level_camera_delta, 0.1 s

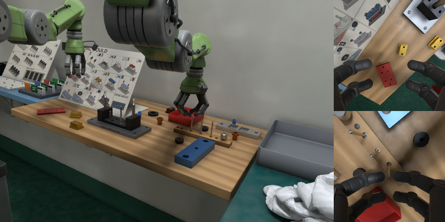R 109 315 907, 0 100 0, -93 0 -37, 11, tips 18 -14 131, 18 14 131, -18 13 131, -18 -13 131. L -361 224 1054, 0 100 0, 11 0 -99, 54, tips 18 35 135, 18 -35 135, -18 -35 134, -18 35 135. Base. Camera 388, 2 32 95, 100 -7 0

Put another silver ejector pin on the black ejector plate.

R500502501500500500499i500500500m500500500r500500500 L500500500500500500501t500500501i500499500m500500500r500500501 B500500500
